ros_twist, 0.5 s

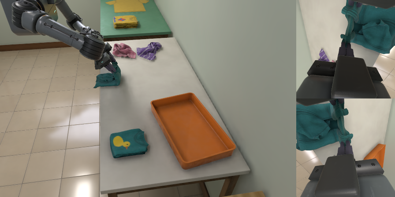R 396 -61 119, 56 13 -82, 82 0 57, 5. L 397 56 120, 56 -14 -82, -82 1 -57, 5. Base. Camera 477 -1369 933, 9 77 -63, 99 -11 0

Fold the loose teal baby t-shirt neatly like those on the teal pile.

right_twist: {linear: {x: -0.033, y: 0.000, z: -0.009}, angular: {x: 0.02, y: -0.16, z: 0.01}}
right_gripper: {position: 0.004}
left_twist: {linear: {x: -0.035, y: 0.006, z: -0.011}, angular: {x: -0.01, y: -0.16, z: 0.00}}
left_gripper: {position: 0.003}
cmd_vel: {linear: {x: 0.000, y: 0.000}, angular: {z: 0.000}}
